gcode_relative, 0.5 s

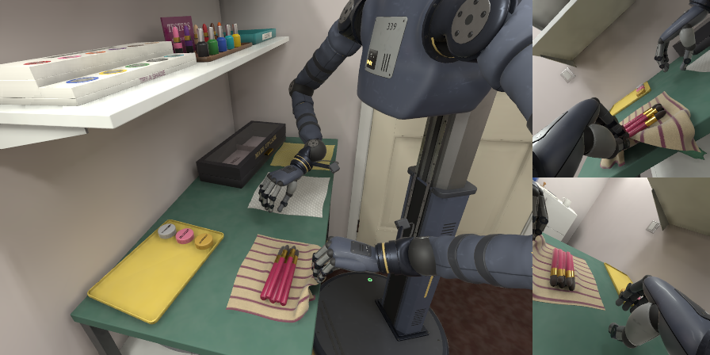R 370 -43 522, 43 26 -87, 74 45 50, 29, tips 15 24 125, 21 69 125, 4 69 125, -13 69 122, -27 71 109. L 312 195 512, 52 -25 -81, -74 35 -58, 0, tips 13 -38 125, 18 -49 125, 5 -47 125, -12 -47 122, -28 -49 110. Base. Camera 476 633 1021, -11 -86 -50, -99 16 -6

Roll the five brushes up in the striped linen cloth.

T1 G91 G1 X0.0 Y0.0 Z0.0 A0.0 B0.0 C0.0 S29.8
T2 G91 G1 X-19.7 Y9.9 Z-30.7 A-6.0 B-13.2 C0.6 S0.0
